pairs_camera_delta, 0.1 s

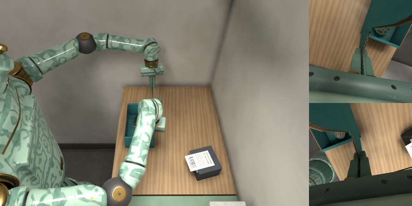R -9 129 950, 3 50 86, 99 9 -9, 2. L -10 -89 1142, 3 80 60, -99 10 -8, 2. Base. Camera 986, 1 -66 -75

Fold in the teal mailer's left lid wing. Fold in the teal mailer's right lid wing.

R: position x=-11 y=-2 z=+4 rotation rx=-0.1 ry=+8.6 rz=+10.4 grip=-2 | L: position x=-11 y=+5 z=-1 rotation rx=-0.4 ry=-9.4 rz=-9.8 grip=-2 | base forward=+0 left=+0 turn_left=+0.0
